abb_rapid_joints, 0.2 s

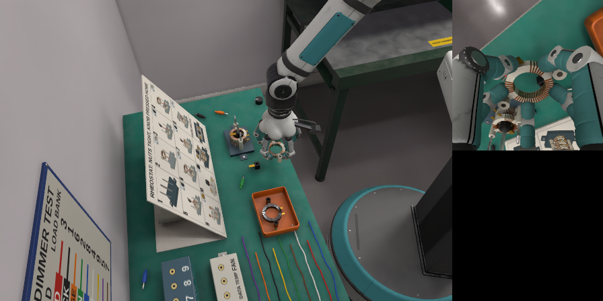R joints -9 41 106 0 33 -13, 572 81 90, 0 0 -100, 93 37 0, 48, tips 0 -30 146, 30 -10 145, 20 27 146, -19 27 146, -29 -10 146. Torso joints 753. Camera 555 717 884, 16 -60 -78, -98 -17 -7
MoveAbsJ [-8.8,41.4,105.5,0.1,32.8,-12.8], vmax, fine, tool0;
g_MoveTo 48.5;
Set_thumb [0.0,-30.0,146.3];
Set_index [30.0,-10.0,145.1];
Set_middle [20.3,26.6,146.3];
Set_ring [-19.3,27.0,146.1];
Set_little [-29.0,-9.9,145.9];
Set_torso [753.3];

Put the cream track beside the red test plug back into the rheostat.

MoveAbsJ [-6.0,42.1,99.2,0.0,38.6,-15.6], vmax, fine, tool0;
g_MoveTo 33.6;
Set_thumb [0.0,-18.0,141.5];
Set_index [20.1,-6.0,141.2];
Set_middle [8.3,12.6,139.3];
Set_ring [-9.3,12.7,138.9];
Set_little [-13.5,-4.2,138.9];
